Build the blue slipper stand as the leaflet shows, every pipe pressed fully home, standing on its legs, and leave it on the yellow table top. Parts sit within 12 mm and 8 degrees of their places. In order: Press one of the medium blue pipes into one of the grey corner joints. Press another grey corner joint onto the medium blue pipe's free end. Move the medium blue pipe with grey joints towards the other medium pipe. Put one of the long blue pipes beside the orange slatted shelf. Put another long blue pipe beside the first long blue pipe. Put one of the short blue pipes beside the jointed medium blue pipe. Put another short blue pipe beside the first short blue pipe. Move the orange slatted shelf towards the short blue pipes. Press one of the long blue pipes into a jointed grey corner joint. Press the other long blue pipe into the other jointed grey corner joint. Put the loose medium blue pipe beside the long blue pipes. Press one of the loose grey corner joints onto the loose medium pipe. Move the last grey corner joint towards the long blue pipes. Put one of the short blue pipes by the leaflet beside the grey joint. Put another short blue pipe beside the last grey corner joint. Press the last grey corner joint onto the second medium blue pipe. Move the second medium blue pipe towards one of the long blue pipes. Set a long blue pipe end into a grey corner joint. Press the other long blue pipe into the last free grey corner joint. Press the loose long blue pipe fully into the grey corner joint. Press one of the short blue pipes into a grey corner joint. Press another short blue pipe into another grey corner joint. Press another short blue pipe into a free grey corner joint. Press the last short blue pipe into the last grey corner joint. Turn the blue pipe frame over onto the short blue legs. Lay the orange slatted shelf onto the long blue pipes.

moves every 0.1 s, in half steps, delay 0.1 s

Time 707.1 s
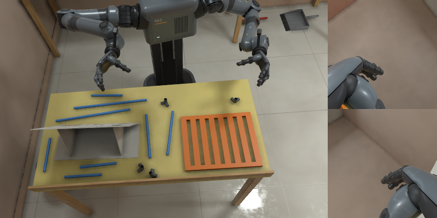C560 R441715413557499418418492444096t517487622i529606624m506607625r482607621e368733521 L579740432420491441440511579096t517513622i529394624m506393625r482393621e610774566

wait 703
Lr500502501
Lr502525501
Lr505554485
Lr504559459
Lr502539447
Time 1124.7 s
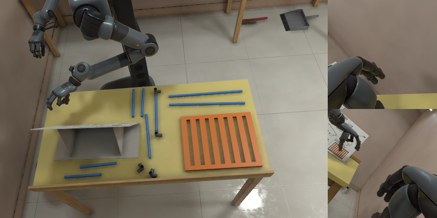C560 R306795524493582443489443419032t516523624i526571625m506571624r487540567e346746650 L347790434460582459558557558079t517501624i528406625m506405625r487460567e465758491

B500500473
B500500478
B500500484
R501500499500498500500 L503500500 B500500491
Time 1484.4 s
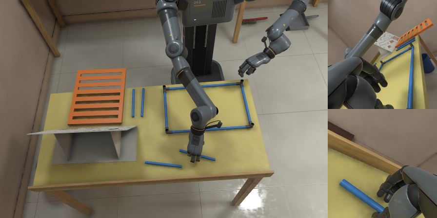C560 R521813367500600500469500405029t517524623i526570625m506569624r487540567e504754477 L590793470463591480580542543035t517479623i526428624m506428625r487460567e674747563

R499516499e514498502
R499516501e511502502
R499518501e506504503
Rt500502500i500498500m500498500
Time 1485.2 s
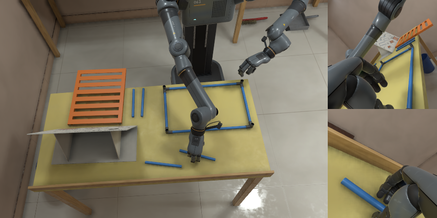C560 R521813367501600499469500405024t516525624i525566625m506565624r487540567e506753478 L590792471463591480580542543035t517479623i526428624m506428625r487460567e674747563

Ri500495500m500496500
Rt500506500i499494500m500496501
Rt501507499i499494499m500496500
Rt501508500i499494500m500495500
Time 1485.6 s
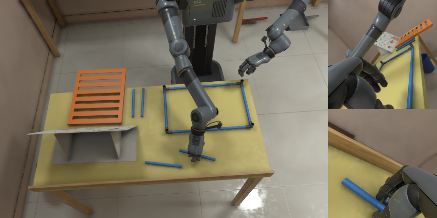C560 R521813367501600500469500405017t516526624i525560625m506560625r487540567e506753478 L590792471463591480580542543035t517479623i526428624m506428625r487460567e674747563

Ri499494500m500494500
Rt501508499i500495500m500495500
Rt501511499i499495500m500495500 L500502494
Rt501510498i500497499m500498499
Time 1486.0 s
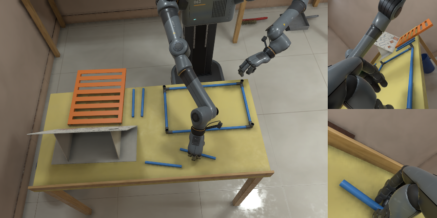C560 R522813367501600500469500405011t516528625i524555625m506555625r487540567e507753478 L590792471463591480580542543035t517479623i526428624m506428625r487460567e674747563

Rt502517495i500494497m500496497r500500498
Rt503525492i499492496m500493495r500500497
Rt503526491i499491496m500492496r500500497
Rt503526491r500500497
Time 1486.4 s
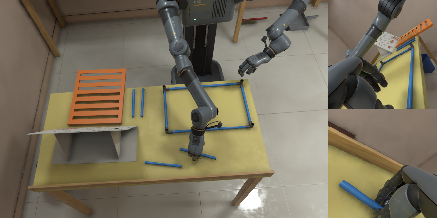C560 R522813367501600500469500405008t516529624i524554624m506554624r487540564e507753478 L590792471463591480580542543035t517479623i526428624m506428625r487460567e674747563

Rr500500497
Rt504525492r500500497
Rt504524492i499490496m500491495r500500497
hold
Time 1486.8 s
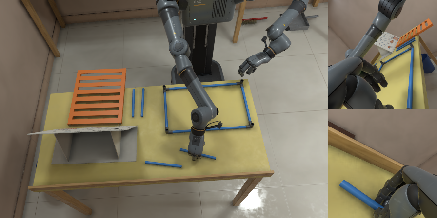C560 R522813367501600500469500405007t516530624i524554624m506554624r487540560e507753478 L590792471463591480580542543035t517479623i526428624m506428625r487460567e674747563

R494518497r500501497
R494512497
R494502497
R496482499r500501499
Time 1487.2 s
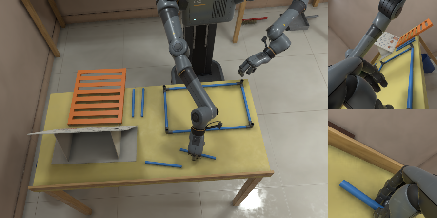C560 R521813367500600500469501405007t516531624i524554625m506554624r487541558e504753477 L590792470463591480580542543035t517479623i526428624m506428625r487460567e674747563

R500460503499500499500
R508444512497498492500
R514442526496496486500
R521448540496492478500
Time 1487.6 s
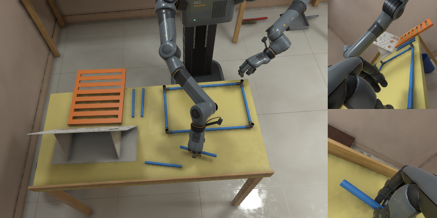C560 R523803370505600499470500405007t516531624i524554625m506555624r487542557e490756477 L590792470463591480580542543035t517479623i526428624m506428625r487460567e674747563

R530456551496490472500 L500500500
R530460559494490468500
R535462563494490465500e428532532
R536464565494490465500
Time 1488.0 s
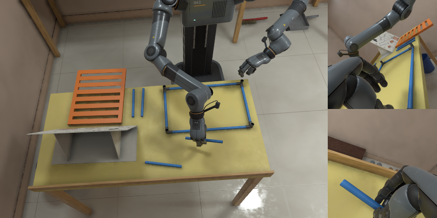C560 R531795382528596495478501403007t516531624i524554625m506555624r487542557e472763483 L590792470463591480580542543035t517479623i526428624m506428625r487460567e674747563

R538464563495490466500
R536464562495490466500
R538464563495488463500
R536466562495488463500
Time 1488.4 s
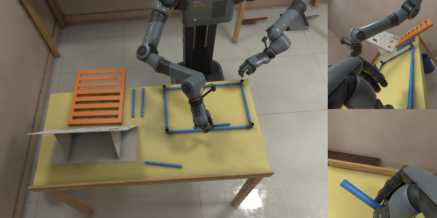C560 R540787395551586494486502401007t516531624i524554625m506555624r487542557e463770491 L590792470463591480580542543035t517479623i526428624m506428625r487460567e674747563

R539468559494490465500
R542472549494490465500
R544478534497488465500
R549486517499488465500
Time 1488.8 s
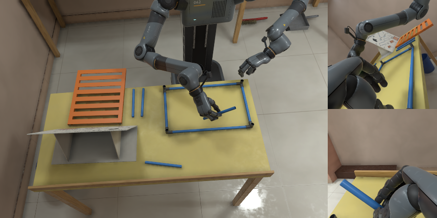C560 R550780406572570496494500400007t516531624i524554625m506555624r487542557e461778498 L590792470463591480580542543035t517479623i526428624m506428625r487460567e674747563

R554492503502490464500
R556498494502490464500
R556500488501490466500
R557500487501490466500e533508490
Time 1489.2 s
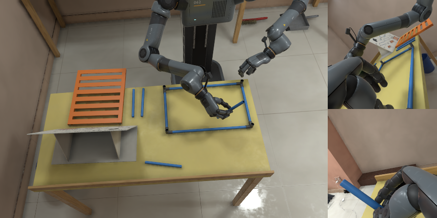C560 R563779406587549503502502400007t516531624i524554625m506555624r487542557e468782499 L590792470463591480580542543035t517479623i526428624m506428625r487460567e674747563

R559498485502490464500
R557500487502492464500
R559500488501492466500
R559502488502490467500
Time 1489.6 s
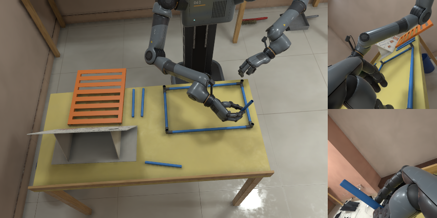C560 R576778403596525510510502401007t516531624i524554625m506555624r487542557e476783496 L590792470463591480580542543035t517479623i526428624m506428625r487460567e674747563

R559502488502490467500
R550508489501492472500
R541514491502494477500
R527522494501496484500
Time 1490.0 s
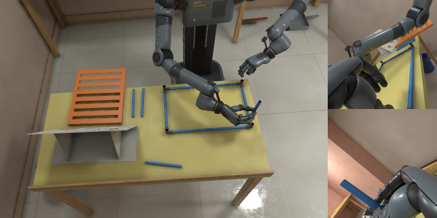C560 R587778401598503517517500402007t516531624i524554625m506555624r487542557e487782493 L590792470463591480580542543035t517479623i526428624m506428625r487460567e674747563

R514526499500498492500
R504522501
R500514500
hold
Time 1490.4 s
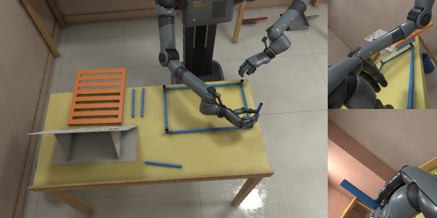C560 R589783401598499518518499402007t516531624i524554625m506555624r487542557e492784494 L590792470463591480580542543035t517479623i526428624m506428625r487460567e674747563

R500502500
hold
hold
R503500500502500504500
R507502498503500505500
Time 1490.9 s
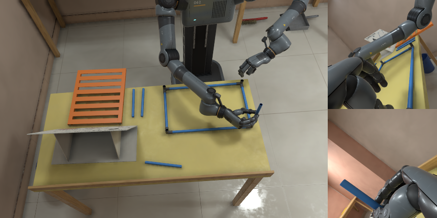C560 R589783401598500518518500402007t516531624i524554625m506555624r487542557e492783494 L590792470463591480580542543035t517479623i526428624m506428625r487460567e674747563

R513504498505500510500
R515508498505500515500
R515508498505500515500
R515506498506500514500
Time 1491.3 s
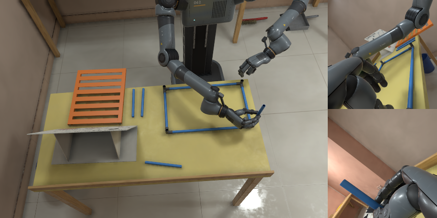C560 R592784400598508518518505402007t516531624i524554625m506555624r487542557e491780491 L590792470463591480580542543035t517479623i526428624m506428625r487460567e674747563

R511506497505500512500
R508504497502500510500
R504506498e497490492
R501504501e496494496
